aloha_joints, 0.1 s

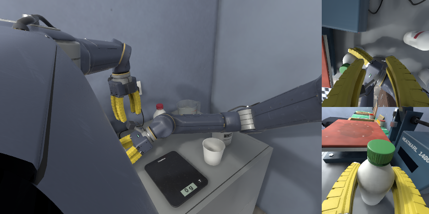R joints 35 36 -50 100 -114 38 142, 637 -61 108, 45 81 -38, 87 -49 0, 72. L joints 95 -15 -103 45 -108 101 -153, 660 -186 233, 0 0 -100, -3 -100 0, 52. Camera 198 149 532, 59 -68 -44, -78 -62 -7
[1.655, -0.264, -1.791, 0.793, -1.884, 1.755, -2.677, 0.47, 0.616, 0.636, -0.877, 1.745, -1.988, 0.655, 2.476, 0.65]

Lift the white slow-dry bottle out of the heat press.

[1.655, -0.264, -1.791, 0.794, -1.884, 1.755, -2.677, 0.47, 0.622, 0.691, -0.852, 1.776, -2.016, 0.646, 2.557, 0.56]
